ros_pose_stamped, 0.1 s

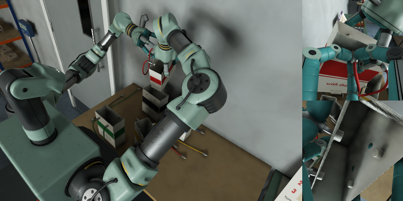R 571 -9 1342, 42 20 -89, 16 -98 -15, 65, tips 0 -46 146, 28 23 144, -29 26 146. L 582 39 1394, 2 -97 -22, -82 -14 56, 7, tips 0 12 132, 9 -5 131, -10 -7 132. Base. Camera -44 -408 1801, 59 44 -68, 64 -76 6
right_pose: {position: {x: 0.5710, y: -0.0090, z: 1.3418}, orientation: {x: -0.969, y: -0.063, z: -0.221, w: 0.090}}
right_gripper: {position: 0.0650}
right_thumb: {thumb_x: 0.0000, thumb_y: -0.0463, thumb_z: 0.1459}
right_index: {index_x: 0.0277, index_y: 0.0233, index_z: 0.1442}
right_middle: {middle_x: -0.0292, middle_y: 0.0258, middle_z: 0.1455}
left_pose: {position: {x: 0.5820, y: 0.0390, z: 1.3940}, orientation: {x: 0.697, y: -0.354, z: 0.294, w: 0.550}}
left_gripper: {position: 0.0066}
left_thumb: {thumb_x: 0.0000, thumb_y: 0.0122, thumb_z: 0.1318}
left_index: {index_x: 0.0086, index_y: -0.0048, index_z: 0.1308}
left_middle: {middle_x: -0.0098, middle_y: -0.0065, middle_z: 0.1325}
base: {forward: 0.0000, left: 0.0000, turn_left: 0.000}

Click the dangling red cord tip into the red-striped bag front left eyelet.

right_pose: {position: {x: 0.5706, y: -0.0044, z: 1.3435}, orientation: {x: -0.967, y: -0.080, z: -0.226, w: 0.084}}
right_gripper: {position: 0.0508}
right_thumb: {thumb_x: 0.0000, thumb_y: -0.0359, thumb_z: 0.1444}
right_index: {index_x: 0.0276, index_y: 0.0086, index_z: 0.1428}
right_middle: {middle_x: -0.0262, middle_y: 0.0189, middle_z: 0.1455}
left_pose: {position: {x: 0.5816, y: 0.0284, z: 1.3907}, orientation: {x: 0.697, y: -0.355, z: 0.292, w: 0.550}}
left_thumb: {thumb_x: 0.0000, thumb_y: -0.0047, thumb_z: 0.1193}
left_index: {index_x: -0.0124, index_y: 0.0070, index_z: 0.1106}
left_middle: {middle_x: 0.0133, middle_y: 0.0077, middle_z: 0.1103}
base: {forward: -0.0001, left: -0.0001, turn_left: -0.001}
